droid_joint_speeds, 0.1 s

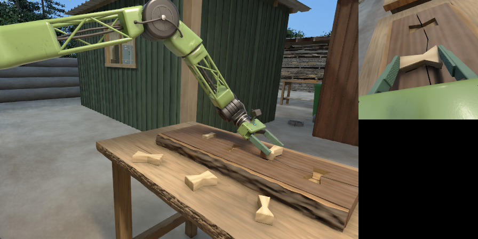R joints -2 70 70 -83 57 -47, 1129 -172 948, 30 -83 -48, -94 -34 0, 93. Torso joints 816. Base. Camera 502 -739 1245, 37 90 -25, 93 -38 3

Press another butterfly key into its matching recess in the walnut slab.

[0.00, 0.04, -0.02, -0.01, 0.00, 0.01, 0.20, 0.000, 0.000, 0.000, 0.00]
